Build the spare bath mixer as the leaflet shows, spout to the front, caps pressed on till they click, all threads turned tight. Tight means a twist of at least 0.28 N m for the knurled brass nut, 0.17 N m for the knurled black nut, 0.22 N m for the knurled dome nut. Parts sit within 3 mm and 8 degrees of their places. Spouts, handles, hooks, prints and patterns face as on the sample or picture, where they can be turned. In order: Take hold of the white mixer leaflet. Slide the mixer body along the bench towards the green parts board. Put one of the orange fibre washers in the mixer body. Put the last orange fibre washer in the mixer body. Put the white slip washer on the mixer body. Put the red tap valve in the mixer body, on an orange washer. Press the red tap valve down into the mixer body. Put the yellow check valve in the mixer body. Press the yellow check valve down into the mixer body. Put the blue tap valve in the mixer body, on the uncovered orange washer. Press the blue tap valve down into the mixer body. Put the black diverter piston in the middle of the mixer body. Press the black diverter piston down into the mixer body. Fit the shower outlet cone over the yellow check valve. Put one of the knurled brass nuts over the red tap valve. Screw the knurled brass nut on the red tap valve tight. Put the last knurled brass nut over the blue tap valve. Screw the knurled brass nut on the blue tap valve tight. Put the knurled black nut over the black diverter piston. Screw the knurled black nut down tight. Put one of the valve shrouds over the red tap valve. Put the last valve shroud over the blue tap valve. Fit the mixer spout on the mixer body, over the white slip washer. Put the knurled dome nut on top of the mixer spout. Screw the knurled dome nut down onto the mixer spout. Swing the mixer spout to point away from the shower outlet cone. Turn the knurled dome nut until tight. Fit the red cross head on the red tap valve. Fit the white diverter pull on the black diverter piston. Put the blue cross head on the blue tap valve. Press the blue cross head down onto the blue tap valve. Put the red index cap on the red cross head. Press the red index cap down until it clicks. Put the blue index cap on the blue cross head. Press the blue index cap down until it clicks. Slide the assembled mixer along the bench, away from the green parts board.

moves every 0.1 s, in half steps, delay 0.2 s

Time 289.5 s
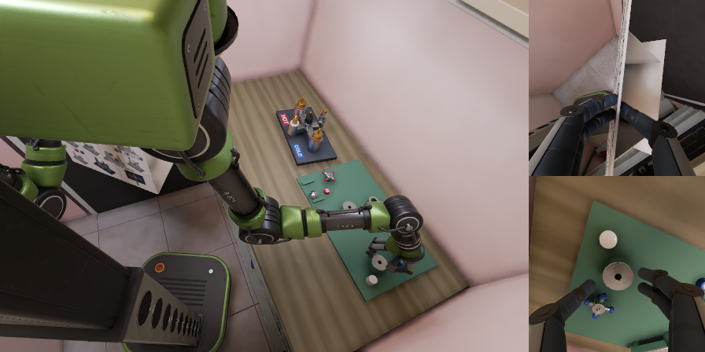C555 R606689306500600500423500564058t500462645i512537646m488537647e507646316 L369650401471596497536513592000t500507644i512494646m488493646e367651322

R497540500
R497538500
hold
R497512498
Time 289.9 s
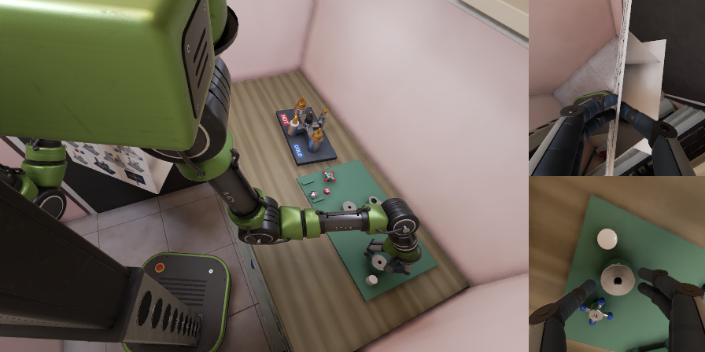C555 R606693307500600500422500563058t500462645i512537646m488537647e507646316 L369650401471596497536513592000t500507644i512494646m488493646e367651322

hold
Rt500504500i500496500m500496500
Rt500505500i500495500m500495500
R498498499t500505500i500495500m500495500
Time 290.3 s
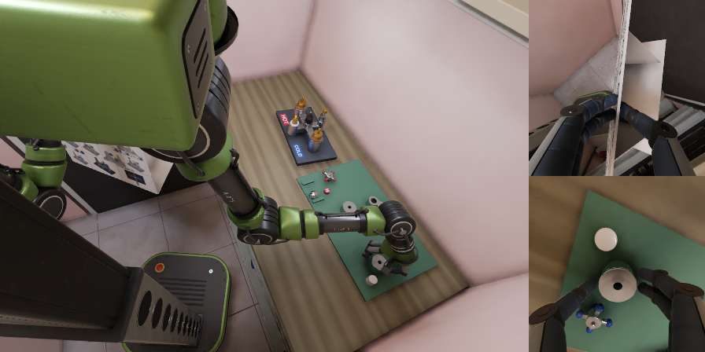C555 R606696307500600500422500563057t500462645i512537646m488536647e506646316 L369650401471596497536513592000t500507644i512494646m488493646e367651322

Rt500505500i500495500m500495500
Rt500505500i500495500m500495500
Rt500505500i500495500m500495500
Rt500501500i500499500m500499500
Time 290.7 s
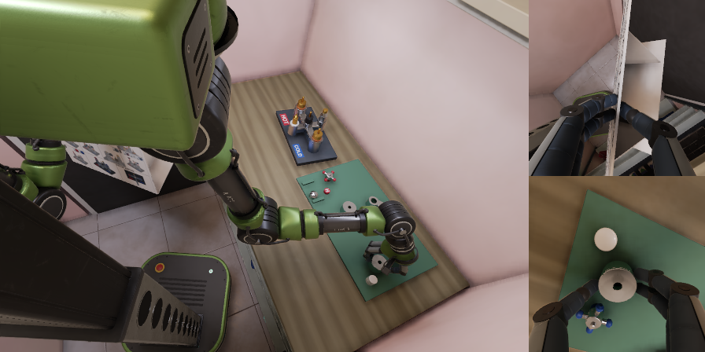C555 R606696307500600500422500563046t500468645i512531647m488531647e506646316 L369650401471596497536513592000t500507644i512494646m488493646e367651322

Rt500505499i500496499m500496499
Rt500510497i500492498m500493498
Rt500514496i500490497m500490497
Ri500490498m500490498
Ri500489498
Rm500490498
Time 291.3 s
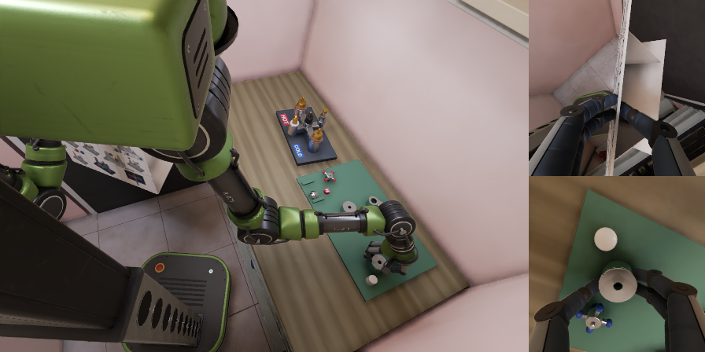C555 R606696307500600500422500563042t500470645i512529646m488529646e506646316 L369650401471596497536513592000t500507644i512494646m488493646e367651322

Rm500489498
hold
hold
hold
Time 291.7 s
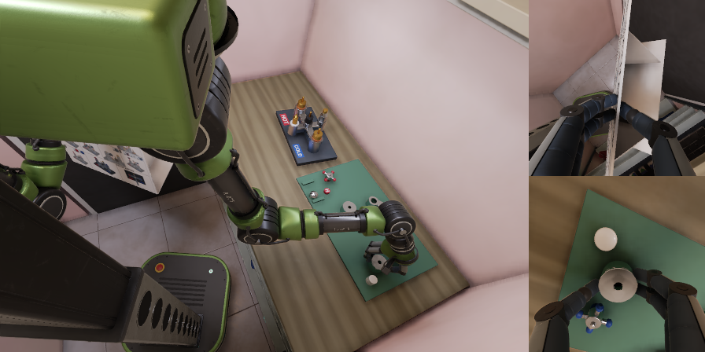C555 R606696307500600500422500563041t500471645i512529647m488529647e506646316 L369650401471596497536513592000t500507644i512494646m488493646e367651322

hold
hold
R498500499
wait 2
R499470502
R502444511
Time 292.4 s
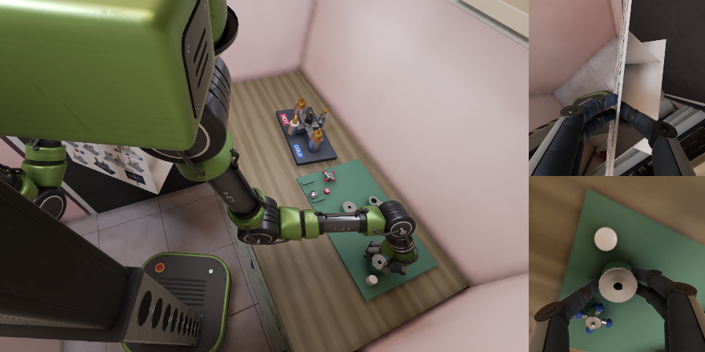C555 R606696307500600500422500563041t500471645i512529647m488529647e506646316 L369650401471596497536513592000t500507644i512494646m488493646e367651322

R513428547500494500500
R521432587500486500500
R529440624500480500500
R530446647502478501500
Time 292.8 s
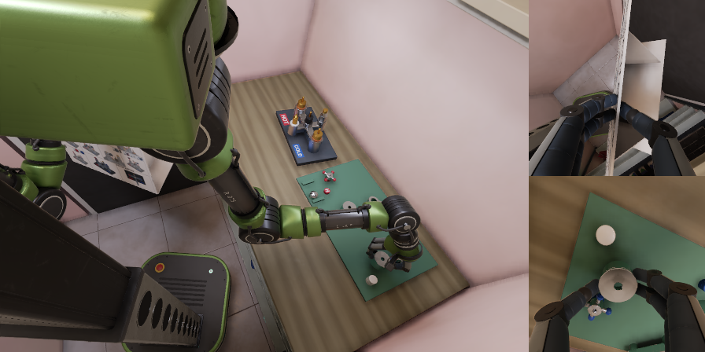C555 R607689309500600500422500562041t500471645i512529647m488529647e507646316 L369650401471596497536513592000t500507644i512494646m488493646e367651322

R525450656502478501500
R517452660503478500500
R507454661501478498500
R501456663501478498500
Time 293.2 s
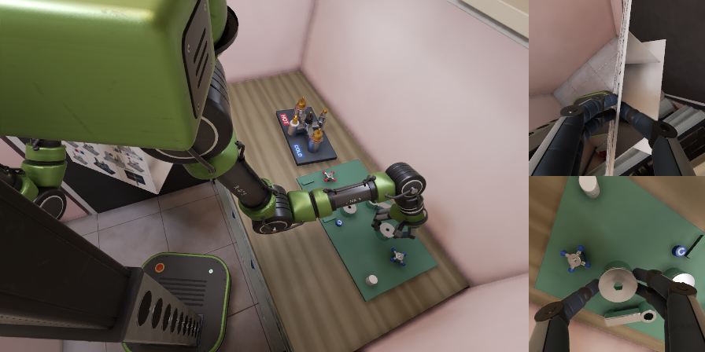C555 R612680331500600500415500553041t500471645i512529647m488529647e514643323 L369650401471596497536513592000t500507644i512494646m488493646e367651322

R492458662502480501500
R486460663502480501500
R476464663502480501500
R469466663501478498500
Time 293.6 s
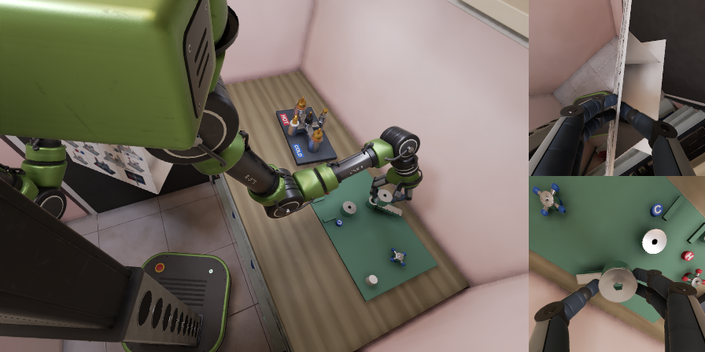C555 R613673359500600500409500542041t500471645i512529647m488529647e520639333 L369650401471596497536513592000t500507644i512494646m488493646e367651322

R459466660501478498500
R451466657503480500500
R443468654502480501500
R439470653502480501500
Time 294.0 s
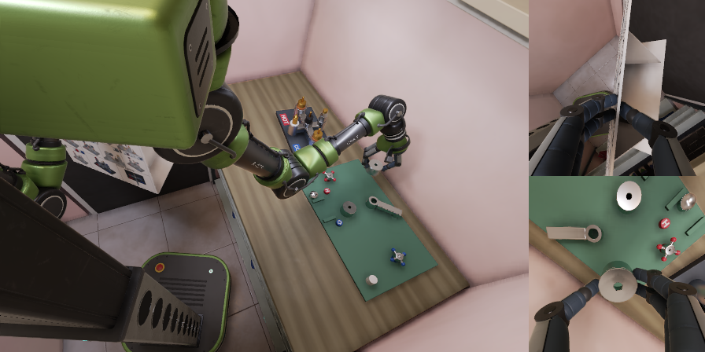C555 R609668386500600500405500530041t500471645i512529647m488529647e522634345 L369650401471596497536513592000t500507644i512494646m488493646e367651322

R433472651502480501500
R425474648502480501500
R416476644500480500500
R409476639501480498500
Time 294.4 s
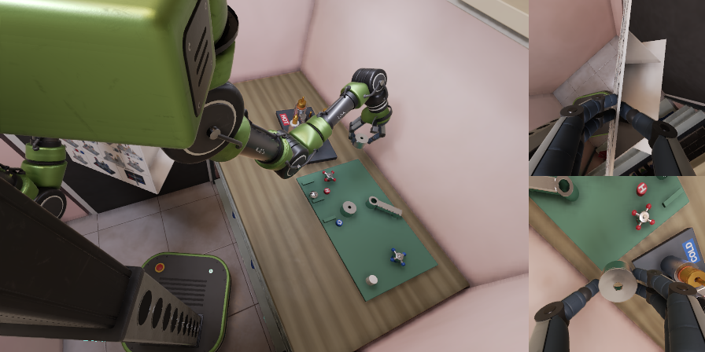C555 R599663412500600500402500519041t500471645i512529647m488529647e521628357 L369650401471596497536513592000t500507644i512494646m488493646e367651322

R402478636501480498500
R397482633503480500500
R390486628502482501500
R387488623502482501500
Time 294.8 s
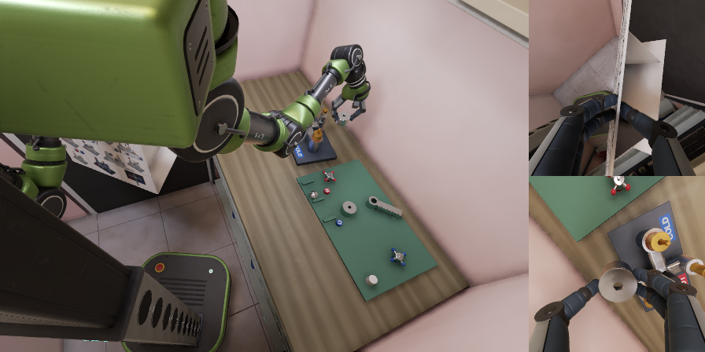C555 R585660436500600500400500508041t500471645i512529647m488529647e517622369 L369650401471596497536513592000t500507644i512494646m488493646e367651322

R383492618502482501500
R386498607502482501500
R404506586500486500500
R427510561500490500500
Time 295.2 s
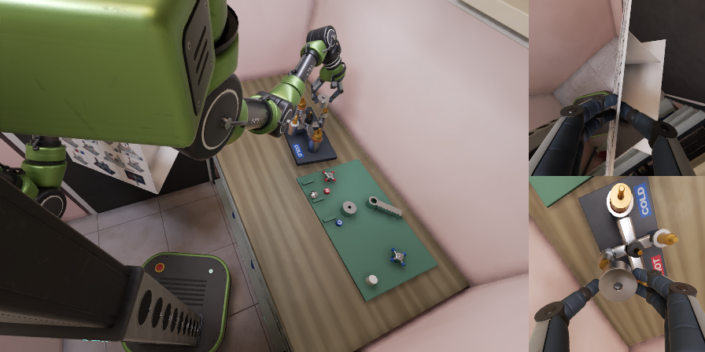C555 R565658460499600500400499496041t500471645i512529647m488529647e509614383 L369650401471596497536513592000t500507644i512494646m488493646e367651322

R458508531
R479504512
hold
hold
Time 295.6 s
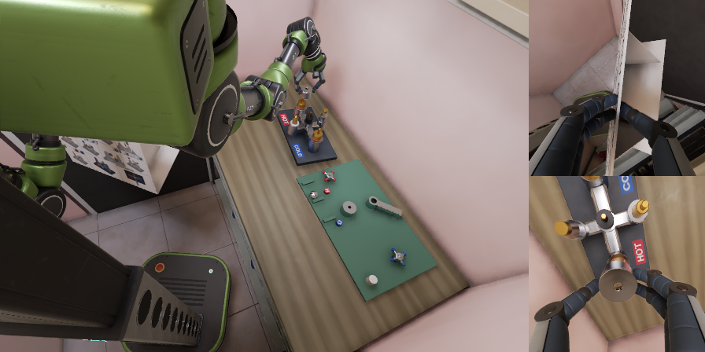C555 R553660470499600500400499490041t500471645i512529647m488529647e505610388 L369650401471596497536513592000t500507644i512494646m488493646e367651322

hold
hold
R500496497
hold
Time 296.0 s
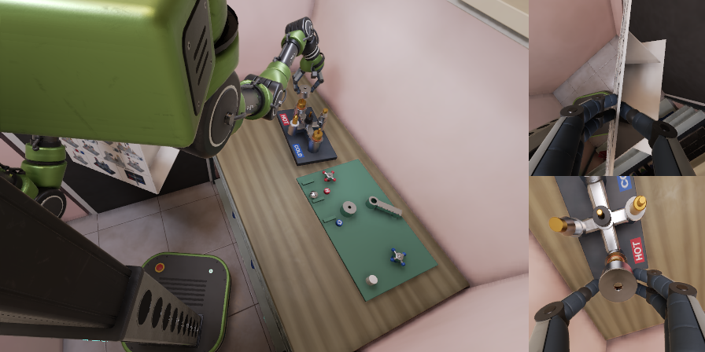C555 R553660471499600500401499490041t500471645i512529647m488529647e505610388 L369650401471596497536513592000t500507644i512494646m488493646e367651322

hold
hold
hold
R501506496503500500500
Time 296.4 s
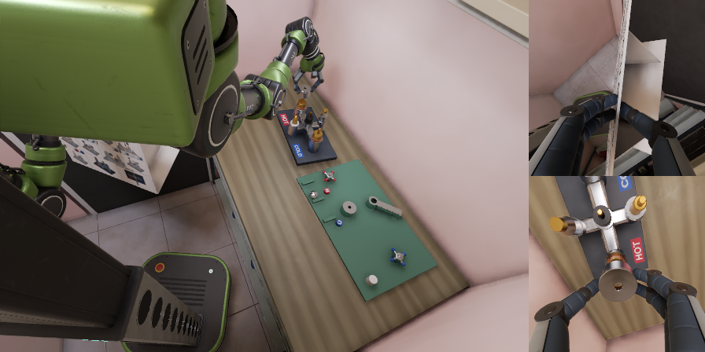C555 R553660471499600500401499490041t500471645i512529647m488529647e505610388 L369650401471596497536513592000t500507644i512494646m488493646e367651322

R504514495504500501500
R505528494
R504534495
R501540496
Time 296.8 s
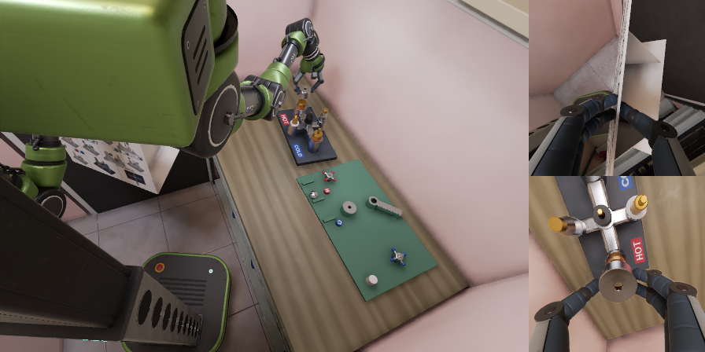C555 R553661471499600501401499490041t500471645i512529647m488529647e505611387 L369650401471596497536513592000t500507644i512494646m488493646e367651322

R500540497
R498534499
R497530498
R498526496
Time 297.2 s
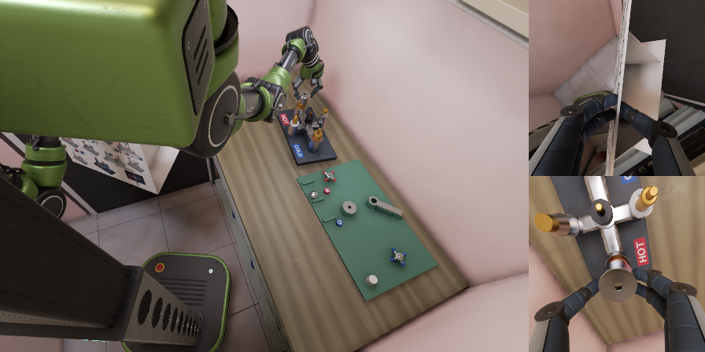C555 R554668470499600502401499490041t500471645i512529647m488529647e505611387 L369650401471596497536513592000t500507644i512494646m488493646e367651322

R499528494t500511498i500488497m500489497
R500526497
R500522497
R500514497
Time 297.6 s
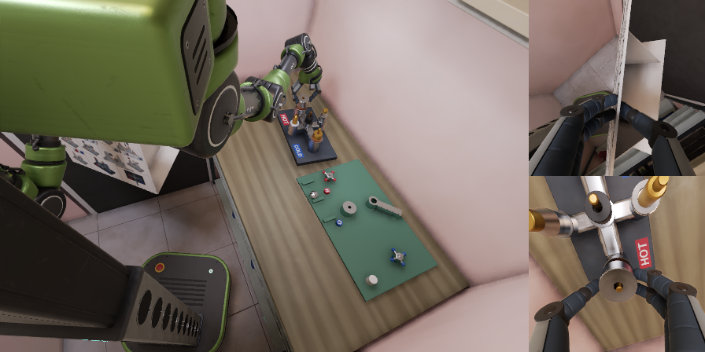C555 R554673470499600502401499490041t500471645i512529647m488529647e505611387 L369650401471596497536513592000t500507644i512494646m488493646e367651322

hold
hold
hold
R500500497t500509498i500492498m500492498
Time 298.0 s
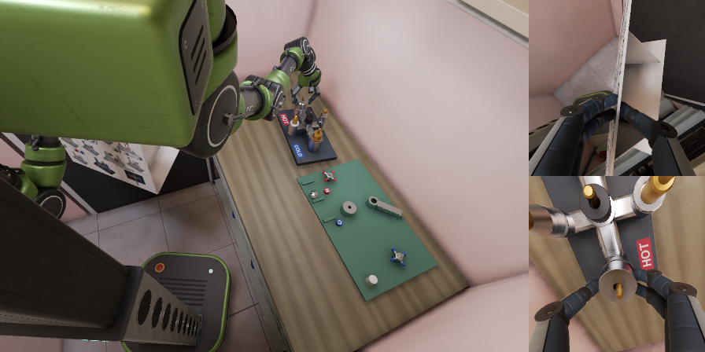C555 R554676471499600502401499490041t500470645i512529646m488528646e505610387 L369650401471596498536513592000t500507644i512494646m488493646e367651322

R498498496t500503500i500497500m500497500
Rt500499500i500501500m500501500
R498498496t500498500i500502500m500502500
Rt500497500i500503500m500503500
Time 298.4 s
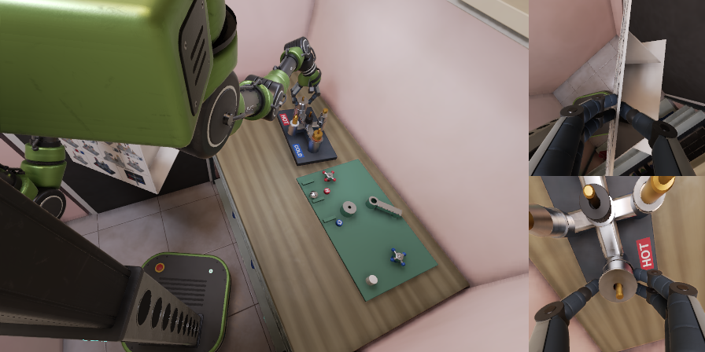C555 R554676471499600502400499490043t500470645i512530646m488529647e505611387 L369650401471596497536513592000t500507644i512494646m488493646e367651322

Rt500496500i500504500m500504500
Rt500496500i500504500m500505500
Rt500497500
Rt500498500
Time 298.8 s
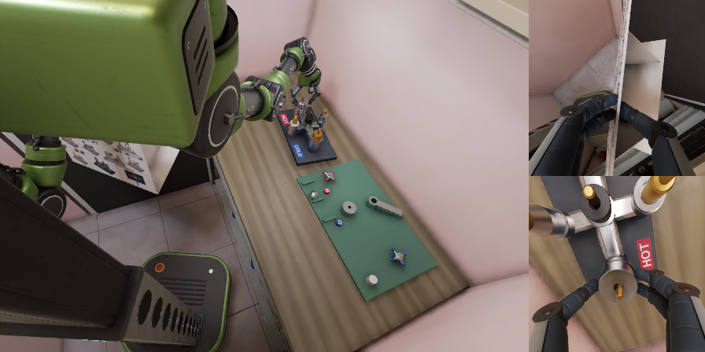C555 R554676471499600502401499490049t500467645i512533646m488532647e505611387 L369650401471596497536513592000t500507644i512494646m488493646e367651322

R500492497
R500468497
R504442491t500498500i500502500m500501500
R526426464501502498500
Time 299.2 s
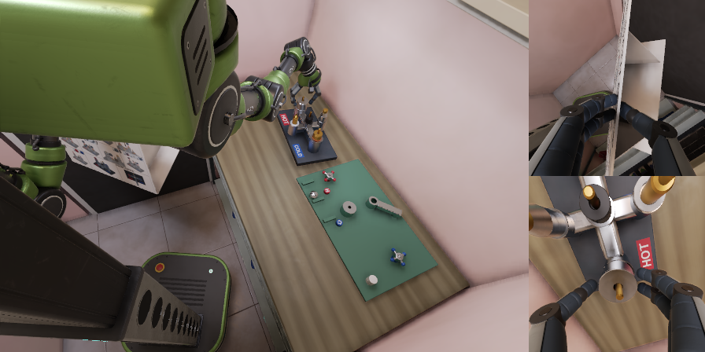C555 R554676471499600502401499490054t500464645i512535646m488535647e505611387 L369650401471596497536513592000t500507644i512494646m488493646e367651322

R552428431501504498500m500501500
R576446395500506500500
R588464374499508502500
R593482360499508502500
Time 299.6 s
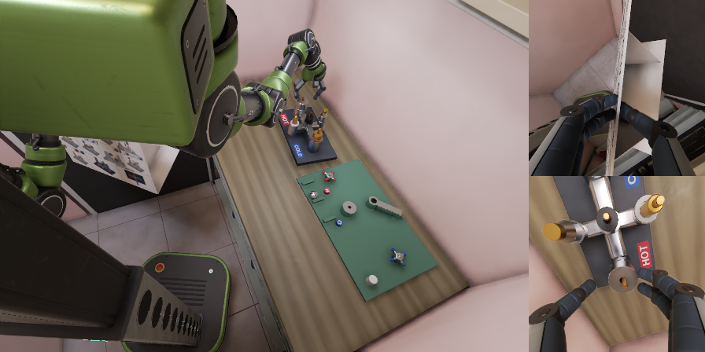C555 R559665464500600503400500491057t500462645i512537646m488536647e507617381 L369650401471596497536513592000t500507644i512494646m488493646e367651322

R590492355498510499500
R582502349498510499500
R574510346498510499500
R566518343498510499500
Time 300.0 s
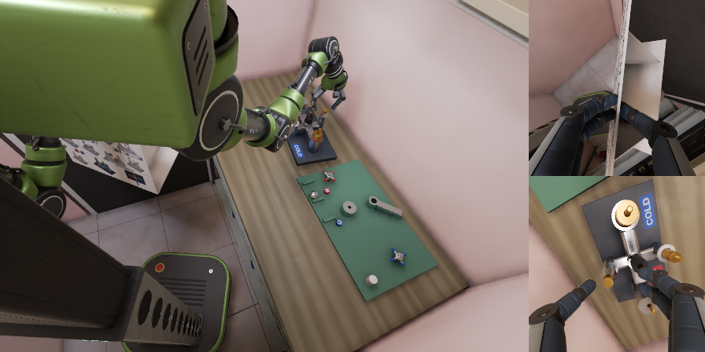C555 R573662445499600503400499495057t500462645i512537646m488536647e511625371 L369650401471596497536513592000t500507644i512494646m488493646e367651322

R559524340498510499500
R551532337497510500500 Li500522487
R544536337497508500500
R535542335498510499500
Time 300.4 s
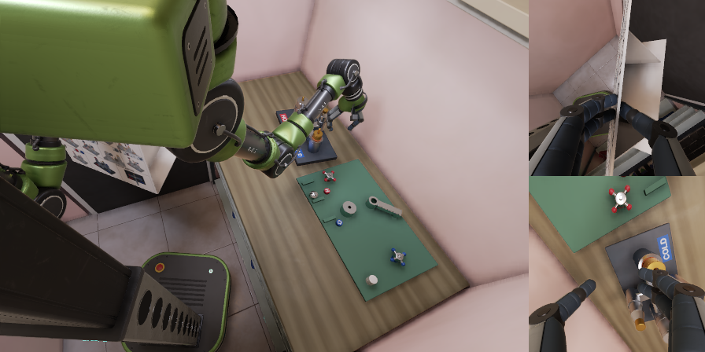C555 R585664419500600502400500501057t500462645i512537646m488536647e512634356 L369650401471596497536513592000t500507644i512494646m488493646e367651322

R525544335498510499500
R515548336498510499500
R507552337498510499500
R499556341498510499500
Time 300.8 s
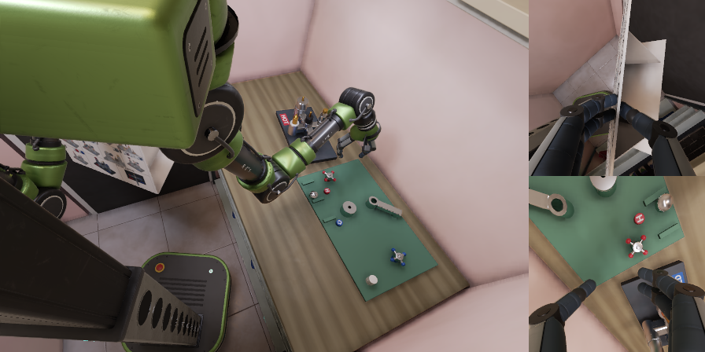C555 R591671392500600501400500507057t500462645i512537646m488536647e509641341 L369650401471596497536513592000t500507644i512494646m488493646e367651322

R491556348500510500500
R489550371500508500500
R488542400498506499500
R490534439498504499500
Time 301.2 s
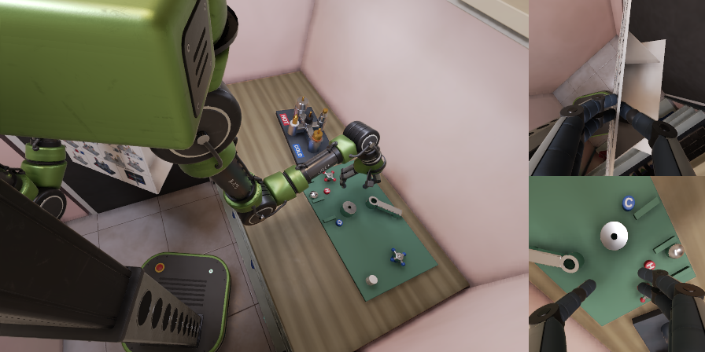C555 R592680366500600501401500512057t500462645i512537646m488536647e501647328 L369650401471596497536513592000t500507644i512494646m488493646e367651322

R492528467
R495520486
hold
R500502497
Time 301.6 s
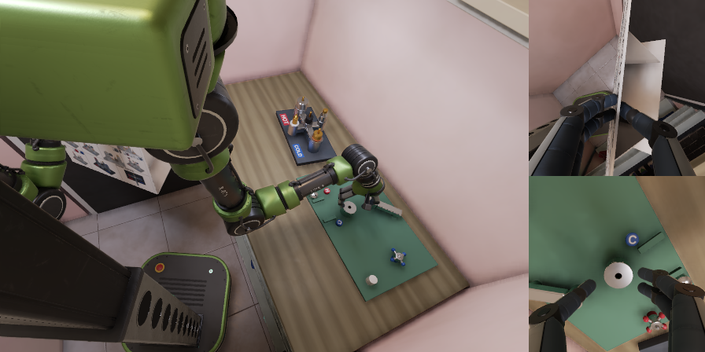C555 R591687353500600501401500515057t500462645i512537646m488536647e495649323 L369650401471596497536513592000t500507644i512494646m488493646e367651322

hold
hold
hold
R499506504499500502500
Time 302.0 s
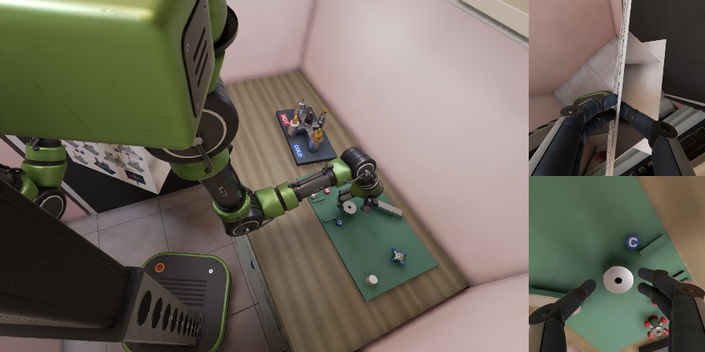C555 R591688353500600501401500515057t500462645i512537646m488536647e494649322 L369650401471596497536513592000t500507644i512494646m488493646e367651322

R499516509
R499526512
R500530507
R498528503
